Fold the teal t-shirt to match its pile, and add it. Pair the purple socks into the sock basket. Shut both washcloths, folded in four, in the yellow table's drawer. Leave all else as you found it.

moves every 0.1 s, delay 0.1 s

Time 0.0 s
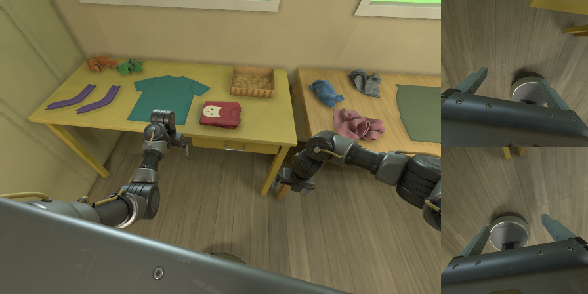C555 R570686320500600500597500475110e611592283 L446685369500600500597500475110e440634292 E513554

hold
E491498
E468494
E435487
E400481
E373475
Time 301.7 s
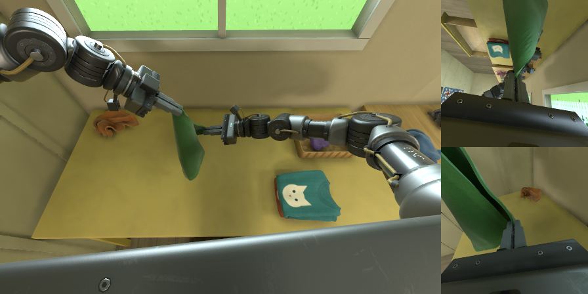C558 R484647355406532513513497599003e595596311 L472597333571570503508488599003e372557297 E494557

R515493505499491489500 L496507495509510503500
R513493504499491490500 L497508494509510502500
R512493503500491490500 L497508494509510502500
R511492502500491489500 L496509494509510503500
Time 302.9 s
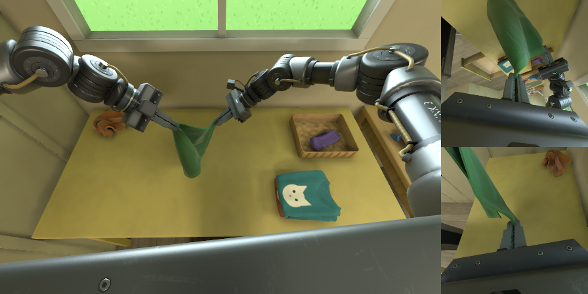C558 R497638358429568482473497596003e587563326 L468607328565576501544461581003e370558295 E494557

R505490499505490491500 L498508496505507502500
R505491499504490492500 L498509495505506502500
R505490500504490492500 L498510494504506502500
R506489501504490491500 L498510495504506502500
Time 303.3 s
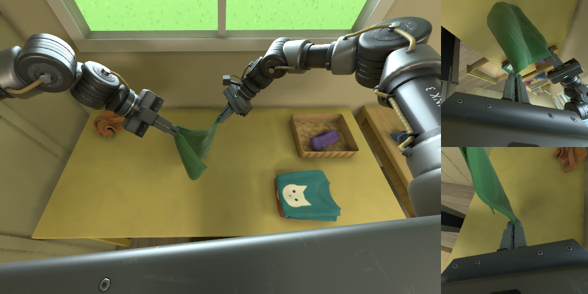C558 R499635358440577478460495591003e581553328 L467611326563577501552457574003e370559295 E494557

R505489500505490491500 L499510495504507502500
R505489500504490491500 L499511495505506502500
R504489499504490491500 L498511495505506502500
R504488500504490491500 L498511495505506502500
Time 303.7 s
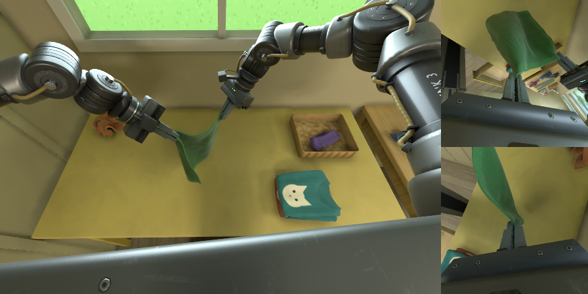C558 R501630358453585475447496585003e574544329 L467615324561579500559454567003e370561295 E494557

R504488500505490491500 L498511495504506501500
R504487500504490491500 L499512495504506501500
R503487500504490491500 L499512495504506502500
R503489501504492493500 L499510495504505502500
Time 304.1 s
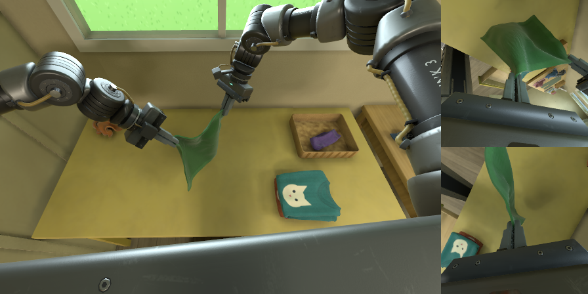C558 R503625358468591475435498576003e565535329 L466620322560580500565452559003e370563294 E494557

R502493500503494495500 L499506496503504501500
R502496500 L500503498
hold
hold
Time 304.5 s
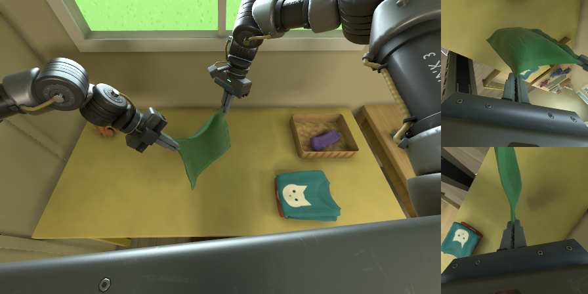C558 R503623358475594476430500572003e560530328 L466622321559581500568451554003e370564294 E494557

hold
hold
hold
hold
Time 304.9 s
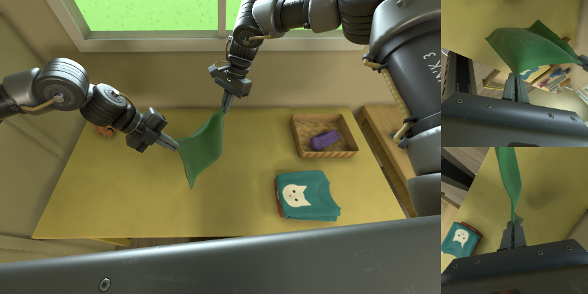C558 R503623358475594476430500572003e560530328 L465622321559581500568451554003e370564294 E494557

L500500500
hold
hold
hold
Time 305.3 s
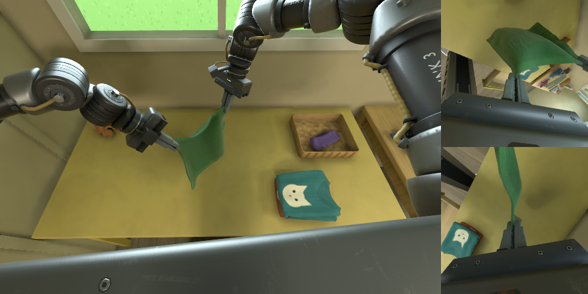C558 R503623358475594476430500572003e560530328 L465622321559581500568451554003e370564294 E494557

hold
hold
hold
hold
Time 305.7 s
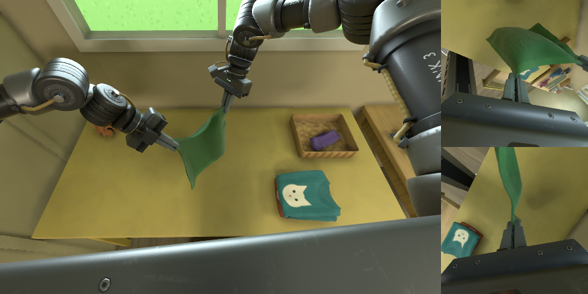C558 R503623358475594476430500572003e560530328 L466622321559581500568451554003e370564294 E494557

hold
hold
hold
hold
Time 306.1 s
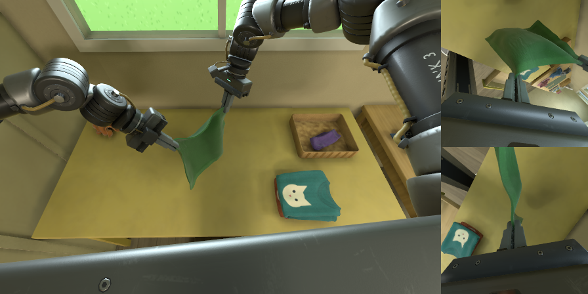C558 R503623358475594476430500572003e560530328 L465622321559581500568451554003e370564294 E494557

hold
hold
hold
hold
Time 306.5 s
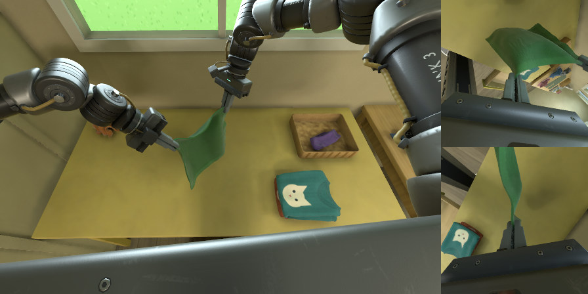C558 R503623358475594476430500572003e560530328 L465622321559581500568451554003e370564294 E494557

hold
hold
hold
hold
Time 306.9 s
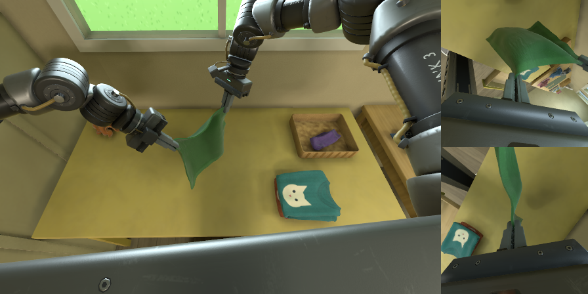C558 R503623358475594476430500572003e560530328 L465622321559581500568451554003e370564294 E494557

hold
hold
hold
hold
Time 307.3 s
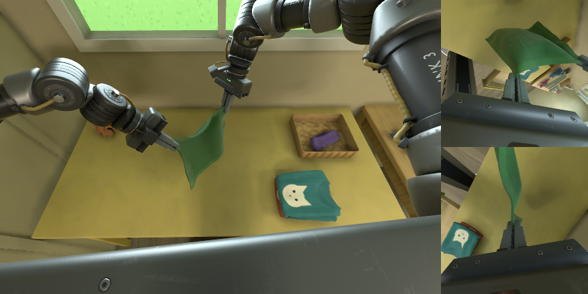C558 R503623358475594476430500572003e560530328 L465622321559581500568451554003e370564294 E494557

hold
hold
hold
hold
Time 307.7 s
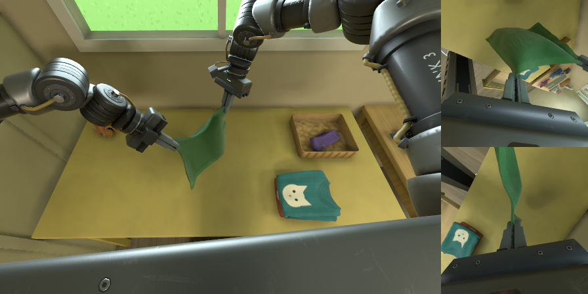C558 R503623358475594476430500572003e560530328 L465622321559581500568451554003e370564294 E494557

hold
hold
hold
hold
hold
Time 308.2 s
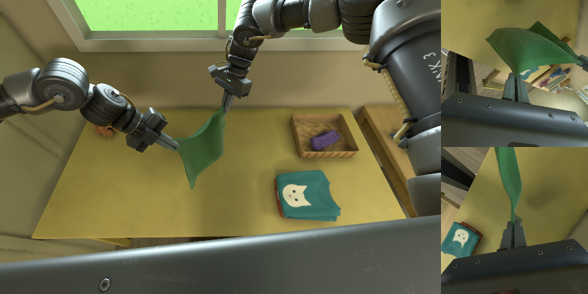C558 R503623358475594476430500572003e560530328 L465622321559581500568451554003e370564294 E494557

R503500495 L502500496501501501500
R507500491 L505501492502502503500
R513501485500501499500 L510501487502504504500e510494510
R517501482500502499500 L513501483503505505500
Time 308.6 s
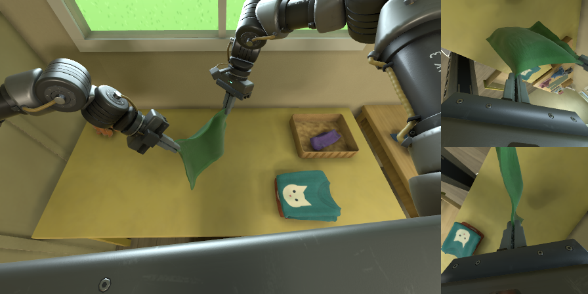C558 R505623356475594476430500572003e562529328 L467623319557582500570451552003e371564294 E494557

R518502480 L513502481503505506500
R518502480500501500500 L513503481504505507500
R518502479500502500500 L512502482504505507500
R518502479501502499500e523495496 L512503481503505507500
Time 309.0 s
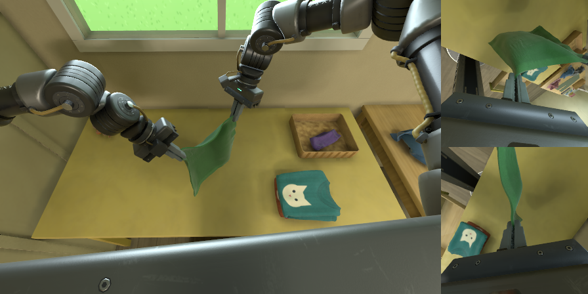C558 R512624348476594477432500573003e572528327 L472624312550587500577455545003e376562300 E494557

R518503480501502499500e523494495 L512503481503505507500
R518503480 L513503481504506507500
R518503480500502500500 L512503482504506507500
R517503480500502499500 L512503482504507508500
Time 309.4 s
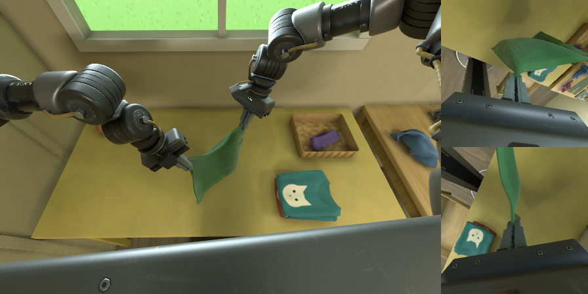C558 R519625340476595479434500575003e582526325 L477625304542591502584461536003e386559307 E494557

R517504481500503499500 L512504482505507509500e540481521
R517504481500502499500 L512504482505507509500e546472520
R516505482500502499500 L510505485505508510500e550470518
R514505485501503499500 L509504487505508510500e551469514
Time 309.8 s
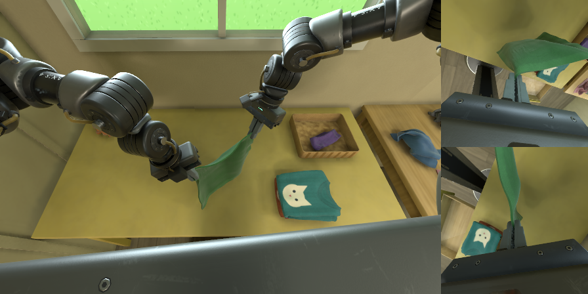C558 R526627332476595481437500577003e590527323 L481627297531595505591469526003e402553314 E494557

R511506489501503499500 L505505490505508510500e551469509
R507506492500503499500e510509498 L502506493505508510500e546471507
R502511497499502499500e504516503 L499511498504506510500e538486503
R498517502498501498500e495519506 L497517502503503508500e526502503
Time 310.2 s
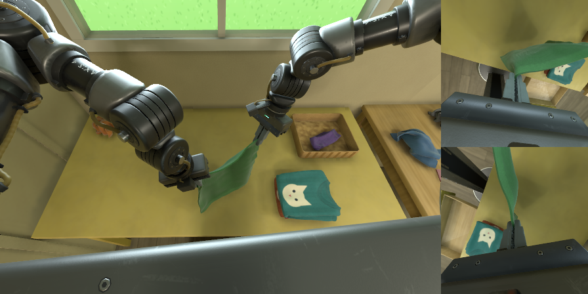C558 R529629328477596482440500580003e595528322 L483629293518598509597481513003e421540318 E494557

R495521507498500498500 L494522507501501507500e515512502
R491521511498500498500 L491522511501501506500e510507501
R489520514 L489520513502500505500e508502500
R488518515 L488518514503500505500e504504500
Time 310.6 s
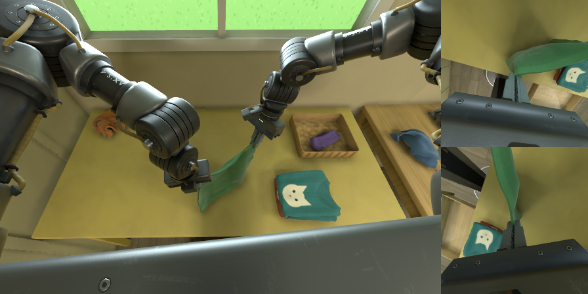C558 R527637331479596479440504580003e592535324 L481638296509599511599490511003e429542319 E494557

R487515516 L488514516503500504500e497506500
R486511518501501501500 L487510519503500503500e490505500
R484509520 L484509521503500503500
R484510520501500501500 L483510520502500503500
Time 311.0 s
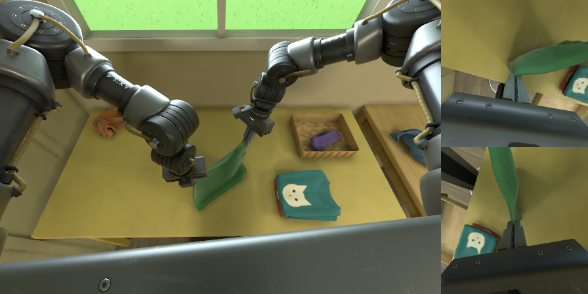C558 R522643338478595480441503581003e584540327 L476643303504599515599495511003e428544319 E494557

R483509521502500501500 L483509520503500503500
R485509520 L484509520503500503500
R485509520502500501500 L485509520503500503500
R485510519 L485510519503499503500
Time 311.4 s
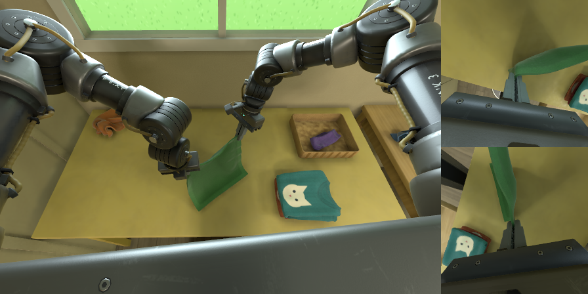C558 R516647346477596481441501580003e577544329 L469647312500598519599498511003e423546319 E494557

R485511519502500501500 L485511519503499502500
R485512520503500501500 L485512519503498501500e484513498
R486513519503501502500 L485512519503498501500
R485513519503500502500 L485513519504498501500
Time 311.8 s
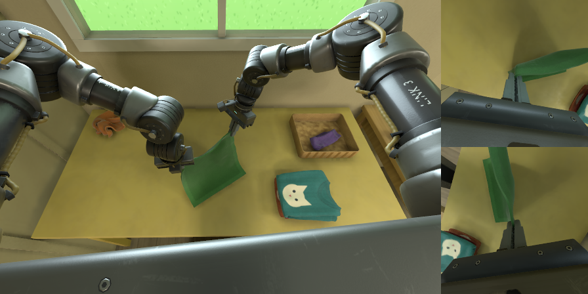C558 R510651354476596484440498580003e568549330 L463651320497597522599500513003e417549318 E494557

R486513519503500503500 L486513519504498501500
R486514518503500502500 L486514518504498500500
R487514518503501502500 L487514518504497500500
R486515518504500502500 L486515518504497501500
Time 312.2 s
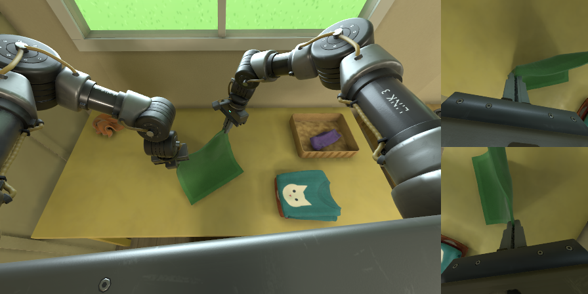C558 R504657362473595487440494580003e560555330 L458657327496596527599500515003e412554317 E494557

R486516517504500503500 L487516517503497501500e494509498
R487517517504500503500 L488517516503498501500e503499501
R488517516504501503500 L488517516503497500500e513490503
R488518516504500503500 L488517516504497501500e516490505
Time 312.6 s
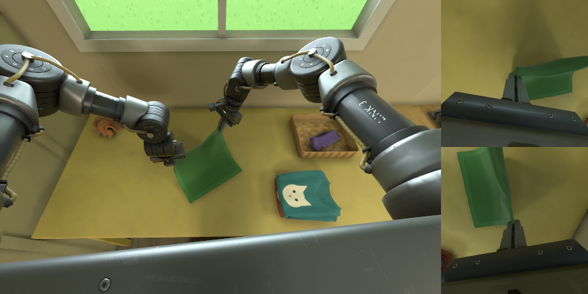C558 R499664369470595492441488580003e553563329 L453664334493595531598500519003e410558316 E494557

R489518516504500503500 L488517516503497501500e513495504
R489519515504500503500 L489517514503497501500e511503502
R491517511504501502500 L491515511503497500500e507506501
R493512508503501502500 L494512507e506507500
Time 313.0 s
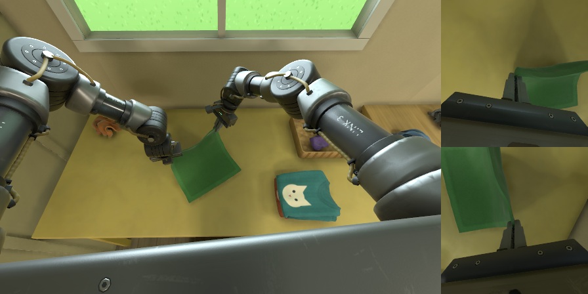C558 R494671375466594496441482579003e544573325 L448671341491593535597501524003e415556317 E494557

R497506504 L497506504501499500500e503504500
L499502501e502501500
R500500500
hold
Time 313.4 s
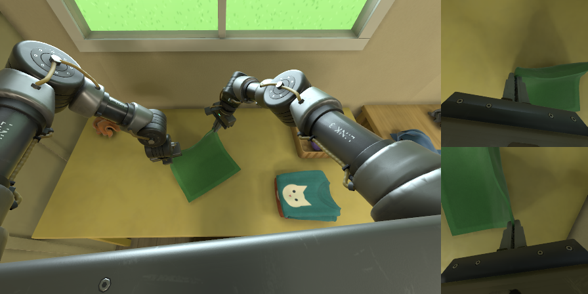C558 R493674377465594499442479579003e541578324 L447674342491593536597500525003e417558318 E494557

hold
hold
hold
hold
hold
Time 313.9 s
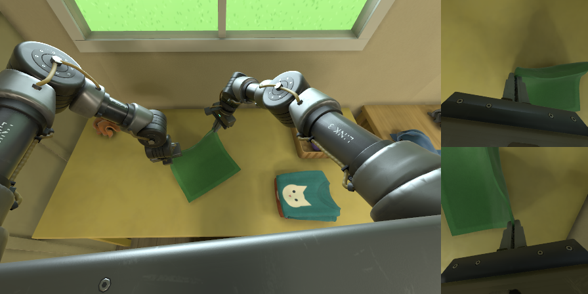C558 R493674377465594498442479579003e540578323 L447674342491593536597500525003e417558318 E494557

hold
R502500496 L501499496
R504498493501501501500 L503498492
R507497488502501502500 L505497486500501500500e498503499
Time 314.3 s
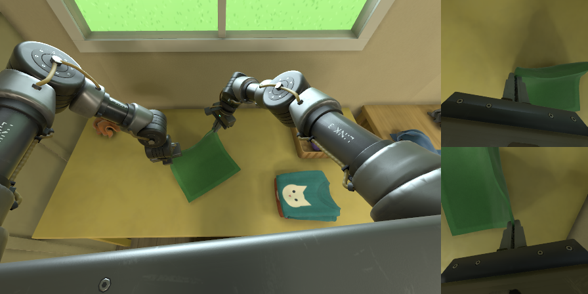C558 R493674376465594498442480579003e541577324 L447674342491593536597500525003e417558318 E494557

R510496485503502502500e541490510 L507497483e493508498
R511497482503502502500 L508498480500502500500e496509498
R511497483503502502500 L508498481
R510498483502502502500 L509499482500502500500
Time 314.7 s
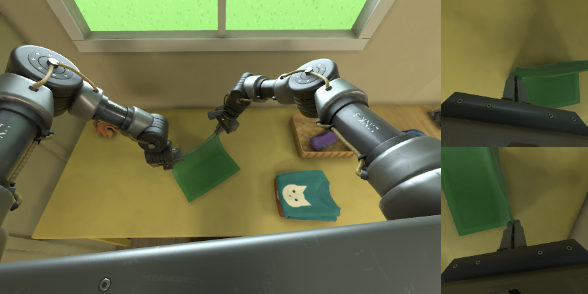C558 R497673371463593503445475580003e556573327 L449673335491593536597500523003e415559317 E494557

R510500483502501502500 L510500482
R511502483503501503500 L510503483500501501500
R512504483504500503500 L510505483500501501500e507513500
R512506484504500503500 L510507484500501500500e501519497
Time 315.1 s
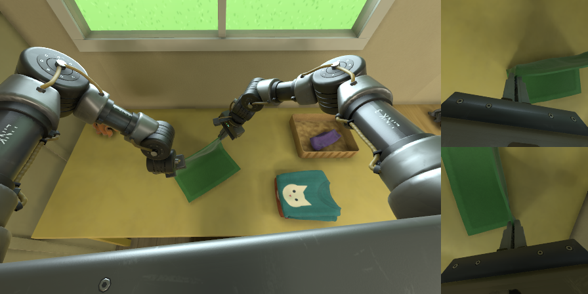C558 R501672364460592507447471579003e569571328 L453673328492593537598500521003e419561318 E494557

R511508485503500502500 L510508484500501500500e502518498
R510509485503500502500 L510509485
R510510485503500503500 L510510485500501500500
R511510486504500503500 L510510486500501500500
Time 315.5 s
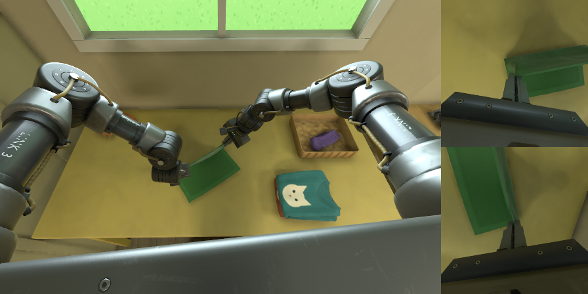C558 R505675358457590512448465578003e578574326 L457676322493593537598500520003e421568317 E494557

R511511487504500503500 L510511485501501500500
R509511486503500503500 L509511486
R509512487503500502500 L508512486
R509513488504500502500 L507513488501500501500
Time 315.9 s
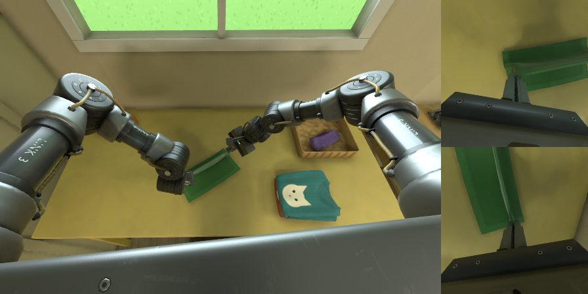C558 R509680352454587516449459576003e585578323 L461680316493592538598500518003e426574316 E494557

R508514489504500502500 L508515488502500501500e509523494
R508515489504500503500 L508515489e503527491
R508515490504500503500 L507515488502500500500e502526491
R507516489504500503500 L506516489
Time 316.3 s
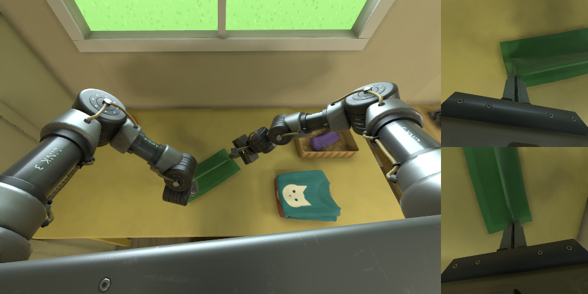C558 R512685347452585520451454574003e590583320 L464686311493592539598500518003e430582313 E494557

R507516490503500503500e507513492 L506517489502500501500
R507517491503500502500e505514491 L506517491502500501500
R507517493504500502500e507517488 L505516491
R505515494503500502500e508519487 L503514493502500500500
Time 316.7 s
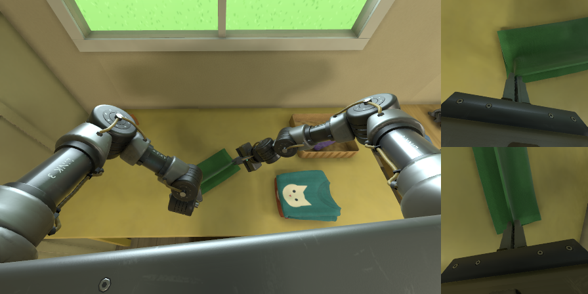C558 R515692343449582524452449572003e594589316 L467693307492591542598500518003e433590310 E494557

R503511496502500502500e507515489 L502511495
R501505498e504509493 L501506498
R501502499501500500500e502503497
hold
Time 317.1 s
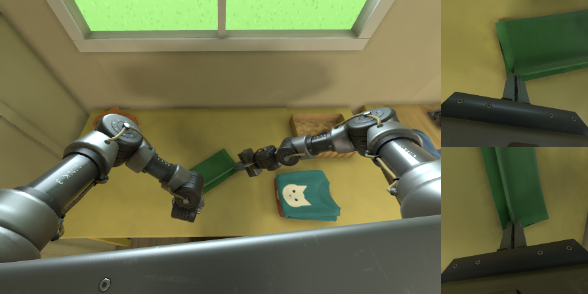C558 R517697341447580526453446570003e596595312 L468697305492590543598500518003e435595308 E494557

hold
R500499501
R500499501500500500509 L499500500500500500509
hold
R500499500500500500510 L500500500500500500510
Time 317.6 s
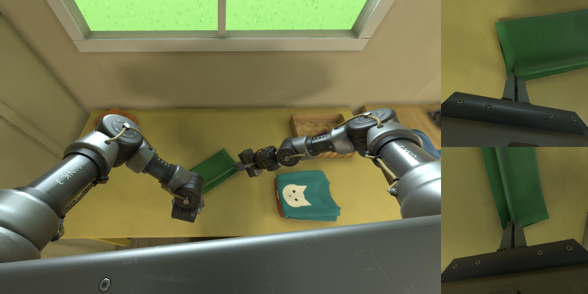C558 R517697341447580527453446570003e596595312 L468697305492590543598500518003e435595308 E494557

R500499500500500500504 L500500499500500500504
R500499499500500500497 L501500499500500500497
R500499499
R500499499
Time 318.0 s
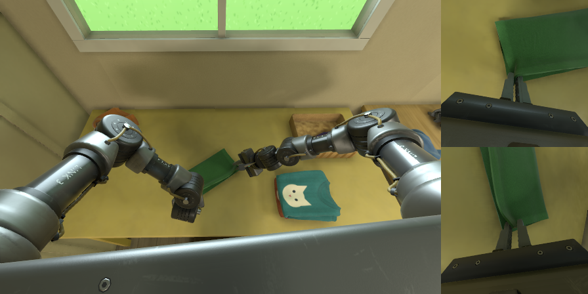C558 R517696341447580527453446570009e596595312 L468698305492590543598500518006e435595308 E494557

hold
hold
hold
R500500499500500500503 L500500500500500500503
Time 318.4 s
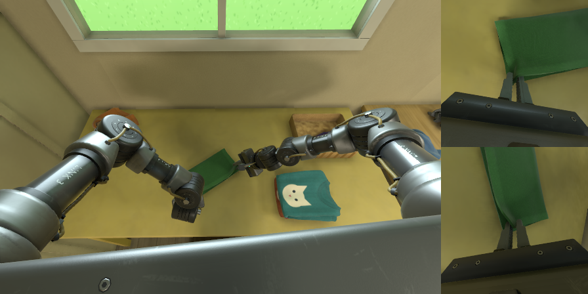C558 R517696341447580527453446570010e596595312 L468698305492590543598500518010e435595308 E494557

R500499499
R500499499500500500503 L500500499500500500506
hold
R501499499500500500503 L500500499500500500503
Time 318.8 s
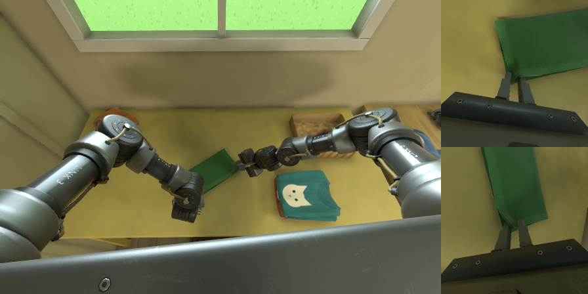C558 R517696341447580527453446570016e596594312 L468698305492590543598500518016e435595308 E494557

hold
R502499498 L502499498
R502498496 L504499496
R504498493 L505499494
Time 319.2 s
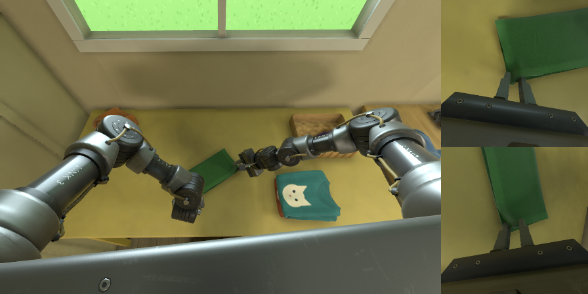C558 R517696341447580527453446570019e597594312 L468697304492590543598500518019e436595308 E494557

R505498491 L506499492
R506499490500500500503 L507498491500500500503
R506498491 L507498490
R508495491499500500507 L505495489500499500507
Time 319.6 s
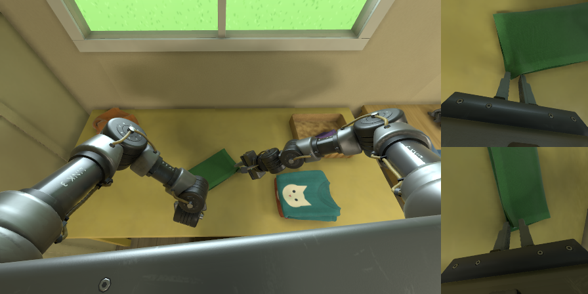C558 R519695337447581527453446570019e600594310 L470697301492590543598500518019e438597307 E494557

R510490491497500498500 L504490487500497500500
R511485492496500497503 L504485486500496500503
R511482494496500497500 L503483487500496500500e523495500
R509482495497500498500 L502483490500496501500e528488503
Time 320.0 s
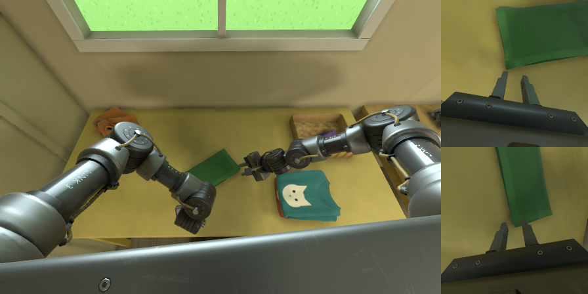C558 R523692334449582524452449572029e604590310 L472693296491590543598500521029e442598305 E494557

R506486497497500499500 L501486494e528483505
R504491498498500499500 L500491496e520487503
L499496498500499500500
hold
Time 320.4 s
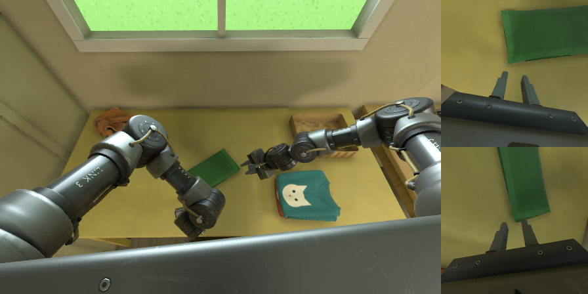C558 R525686333450584521451453573029e607585311 L472688293489590543597500524029e452593307 E494557

hold
hold
R500499499499501501500 L497499503500497499500
R500499499498503501503 L494497506499492498503
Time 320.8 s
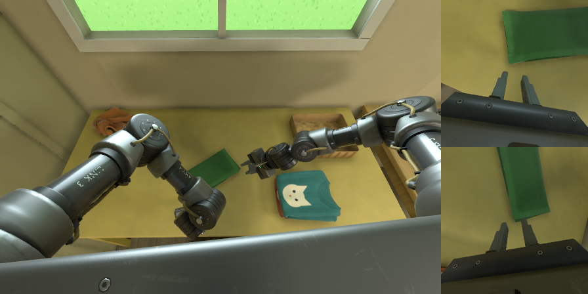C558 R526685332451584521451453574029e608585311 L473687293489590542597500525029e453593307 E494557

R499498498497506502500 L490495510497487497500
R498498498496507502504 L488494512496484496500e480483511
R499498497495508502500 L486494514496482496500e478481512
R499497498495508502505 L487493514496482496500
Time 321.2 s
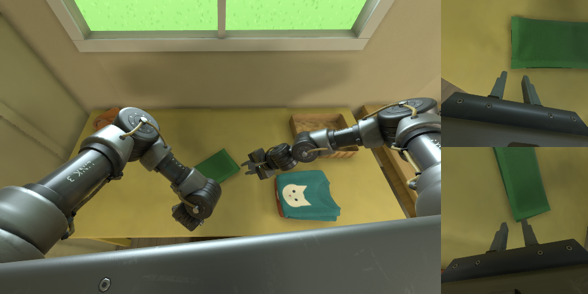C558 R525685332450584521457455578029e608585310 L469686297486592537592498540032e446589310 E494557

R499498497495508503500 L488494514495482496500
R498498497495507503500 L488494513496482496504
R498499496495507503500e500500500 L488495513496481496500
R498498497495508502503e500499500 L490495513496482496505
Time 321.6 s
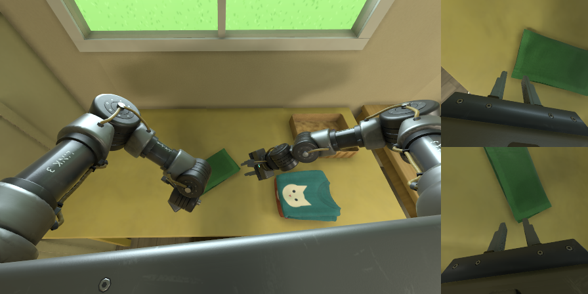C558 R525684331449584521468459586034e609586309 L464683302483594528578496562032e436583313 E494557

R498498496495508502500 L491496513496482495500
R498498496495508503500 L492496513496482495500
R498499496495508503500 L493497513496481496500
R498499497495508503500 L495497513496482496500
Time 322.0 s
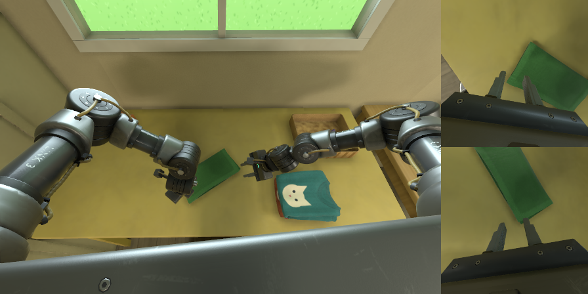C558 R524683329449583520479465591037e610586309 L460682308483597518559496581037e426580314 E494557

R498500497495507502500 L496498513496482496503
R498500497495507502504 L497499512496482496500
R497499497496508502500 L499500512497481496500
R497499497496508502500 L500500511498482496500
